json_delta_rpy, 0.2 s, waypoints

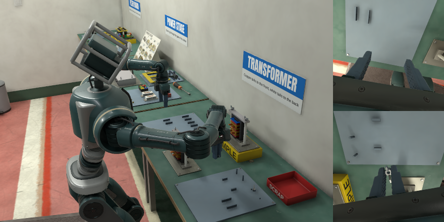R 470 -218 942, 1 0 -100, -97 -23 -1, 12. L 407 296 998, 0 0 -100, 0 -100 0, 67. Base. Camera -149 -1358 1776, 29 85 -43, 94 -34 -4

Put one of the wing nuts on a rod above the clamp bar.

{"right": {"position": {"x": -24.9, "y": 41.3, "z": 18.0}, "rotation": {"roll": 0.3, "pitch": 0.4, "yaw": 0.5}, "grip": 0.00}, "left": {"position": {"x": -0.4, "y": 0.2, "z": -1.3}, "rotation": {"roll": 0.0, "pitch": 0.1, "yaw": 0.0}}, "base": {"forward": -0.2, "left": 0.0, "turn_left": 0.0}}
